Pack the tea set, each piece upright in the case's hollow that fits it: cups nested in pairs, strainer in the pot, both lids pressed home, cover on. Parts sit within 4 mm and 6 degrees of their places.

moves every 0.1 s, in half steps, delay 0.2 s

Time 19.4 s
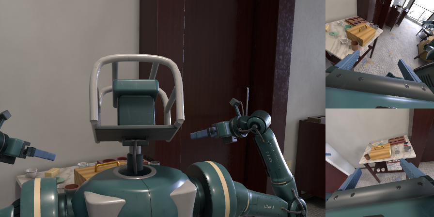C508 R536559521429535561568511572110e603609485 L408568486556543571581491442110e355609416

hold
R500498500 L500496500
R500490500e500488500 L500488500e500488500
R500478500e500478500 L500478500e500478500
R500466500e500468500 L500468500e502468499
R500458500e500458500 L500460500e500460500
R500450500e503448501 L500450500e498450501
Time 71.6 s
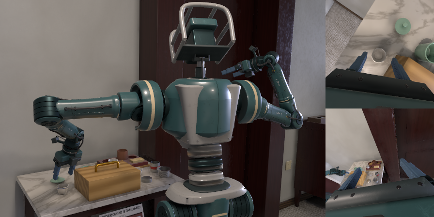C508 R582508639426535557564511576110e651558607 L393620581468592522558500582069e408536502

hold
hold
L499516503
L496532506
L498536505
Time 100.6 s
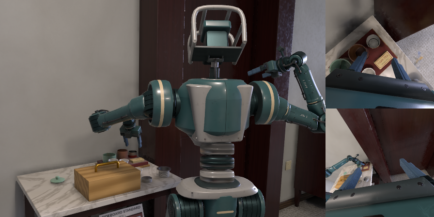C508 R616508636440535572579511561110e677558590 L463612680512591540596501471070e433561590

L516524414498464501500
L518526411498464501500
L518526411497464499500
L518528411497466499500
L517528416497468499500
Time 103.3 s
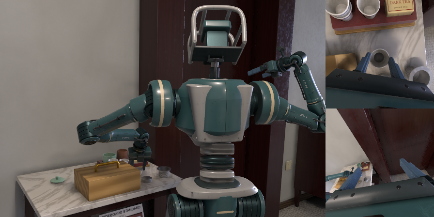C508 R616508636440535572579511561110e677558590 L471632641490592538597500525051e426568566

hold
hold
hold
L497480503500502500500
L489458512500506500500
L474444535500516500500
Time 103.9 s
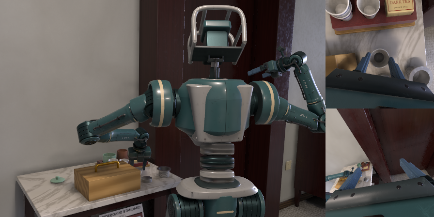C508 R616508636440535572579511561110e677558590 L471632640490592538597500525051e426568566

L458444555500528500500
L448454569500534500500
L443466573500536500500
L443476573500536500500
L444484570500532500500
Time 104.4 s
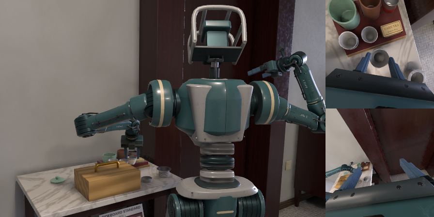C508 R616508636440535572579511561110e677558590 L463620651497592539600500507051e423561567

L459502552500522500500
L476516529502512499500
L489514512
hold
hold
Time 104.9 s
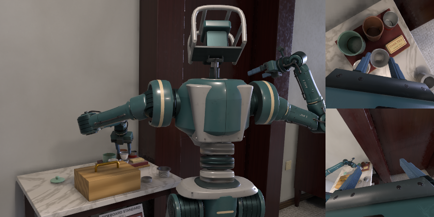C508 R616508636440535572579511561110e677558590 L450618667508592538598499483051e425560574

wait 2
L501502497
L502504499
L502508499
L500510500
L500510500e499496503
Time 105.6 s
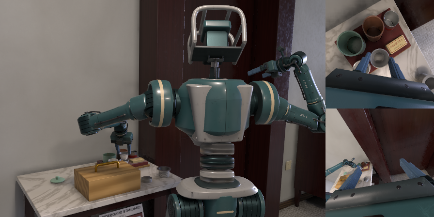C508 R616508636440535572579511561110e677558590 L451619667507592539599499483051e425561574

L500510500
L500508500
L500510500
L500510500
L500512500
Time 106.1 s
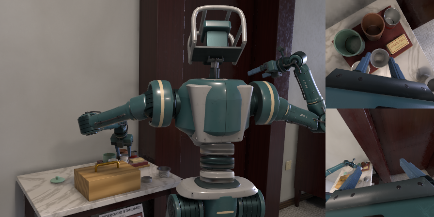C508 R616508636440535572579511561110e677558590 L451622667507592539598499483051e425561574

L500510500
L500510500
L500510500
L500510500
L500508500
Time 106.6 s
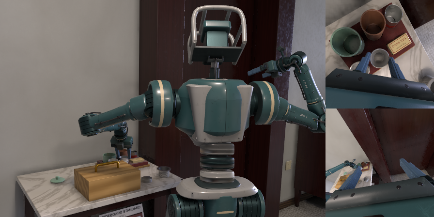C508 R616508636440535572579511561110e677558590 L451624667507592539599499483051e425562574

L500508500
L500508500
L500500500
hold
hold
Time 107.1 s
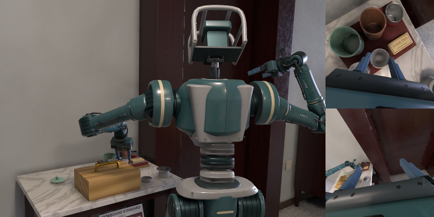C508 R616508636440535572579511561110e677558590 L451626667507592539599499483051e426562574

hold
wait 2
L500500500500500500515
L500500500500500500511
hold
hold
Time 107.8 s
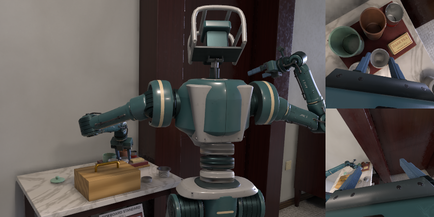C508 R616508636440535572579511561110e677558590 L451626667507592539599499483051e426562574

hold
hold
L506478498
L514456493500502500529
L540450480
L567460466500504500500
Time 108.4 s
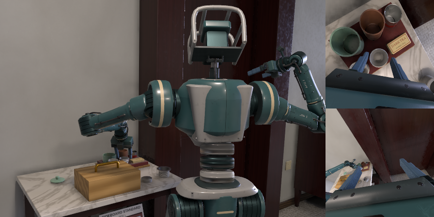C508 R616508636440535572579511561110e677558590 L451623666507592539598499483063e425562574

L587480459500504500500
L594496454503504501500
L597508451502506499500
L596514454502506499500
L596518454500506500500
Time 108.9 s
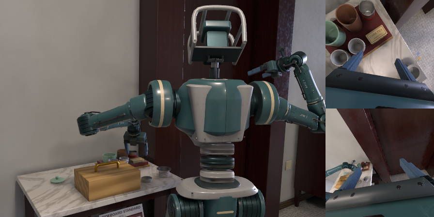C508 R616508636440535572579511561110e677558590 L472616656508591540598500479091e424561573

L594518454502506499500
L590518456
L585520458502504499500
L567518466e526526520
L545516478500502500500
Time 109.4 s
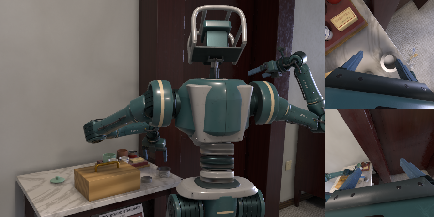C508 R616508636440535572579511561110e677558590 L497621644510591541597500475091e430569576

L522508490
hold
hold
hold
L500516506
L501530510
